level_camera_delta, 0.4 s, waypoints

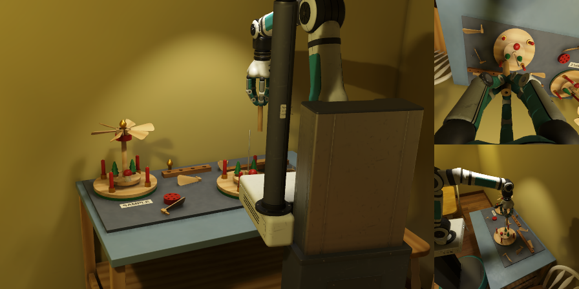R 164 431 1732, 1 100 0, -94 1 35, 12, tips 0 -13 147, 11 -4 147, 8 11 147, -9 13 147, -15 -4 146. Base. Camera 772, 1 33 95, 100 -2 0

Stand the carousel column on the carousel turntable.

R466484481502497503488t500509496i488505493m493488493r509489492l510503495 B500500500
